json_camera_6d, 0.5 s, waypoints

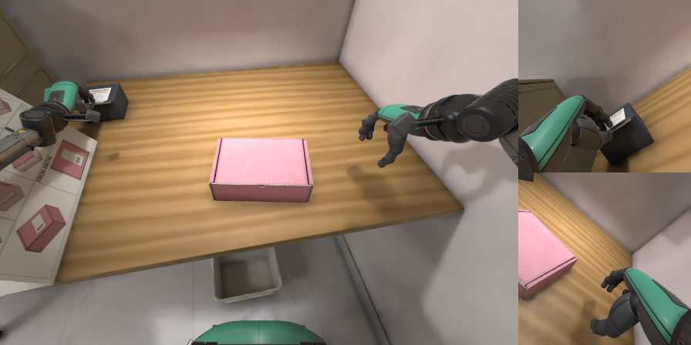R 250 -53 490, -2 54 84, -19 -83 53, 60, tips 15 9 124, 23 84 125, 6 84 125, -10 40 66, -21 39 59. L -516 -212 685, -15 -5 99, 16 98 7, 1, tips 15 -38 125, 24 -55 126, 6 -54 126, -10 -41 66, -21 -39 60. Base. Head 0 44. Camera 496, 0 -63 -78
{"right": {"position": [0.250, -0.053, 0.490], "rotation": [-0.982, 0.149, -0.119, -0.190, -0.826, 0.530], "gripper": 0.060, "thumb": [0.015, 0.009, 0.124], "index": [0.023, 0.084, 0.125], "middle": [0.006, 0.084, 0.125], "ring": [-0.010, 0.040, 0.066], "little": [-0.021, 0.039, 0.059]}, "left": {"position": [-0.516, -0.212, 0.685], "rotation": [0.976, -0.170, 0.140, 0.161, 0.984, 0.074], "gripper": 0.001, "thumb": [0.015, -0.038, 0.125], "index": [0.024, -0.055, 0.126], "middle": [0.006, -0.054, 0.126], "ring": [-0.010, -0.041, 0.066], "little": [-0.021, -0.039, 0.060]}, "base": [0.000, 0.000, 0.000], "head": [-0.002, 0.776]}

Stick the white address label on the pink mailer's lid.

{"right": {"position": [0.250, -0.053, 0.490], "rotation": [-0.982, 0.149, -0.119, -0.190, -0.826, 0.530], "gripper": 0.060, "thumb": [0.015, 0.009, 0.124], "index": [0.023, 0.084, 0.125], "middle": [0.006, 0.084, 0.125], "ring": [-0.010, 0.040, 0.065], "little": [-0.021, 0.039, 0.059]}, "left": {"position": [-0.518, -0.240, 0.661], "rotation": [0.975, -0.170, 0.140, 0.161, 0.984, 0.074], "gripper": 0.000, "thumb": [0.017, -0.059, 0.116], "index": [0.022, -0.044, 0.121], "middle": [0.005, -0.044, 0.120], "ring": [-0.010, -0.041, 0.063], "little": [-0.021, -0.039, 0.057]}, "base": [0.000, 0.000, 0.000], "head": [-0.002, 0.775]}
